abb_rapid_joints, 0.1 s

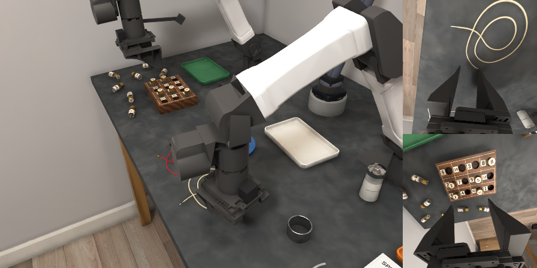R joints 0 26 71 84 89 2, 399 -297 127, -2 2 -100, 5 100 2, 75. L joints 9 31 86 65 89 113, 459 191 31, -3 -2 -100, -97 -24 3, 40. Camera 669 605 556, -32 -73 -60, -90 44 -6
T_ROB_R: MoveAbsJ [-0.4,26.4,70.8,84.0,88.7,2.3], vmax, fine, tool0;
T_ROB_R: g_MoveTo 75.0;
T_ROB_L: MoveAbsJ [9.2,30.9,85.8,64.9,88.8,113.1], vmax, fine, tool0;
T_ROB_L: g_MoveTo 40.0;

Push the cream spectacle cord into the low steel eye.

T_ROB_L: MoveAbsJ [9.2,30.9,86.2,64.6,88.8,113.1], vmax, fine, tool0;
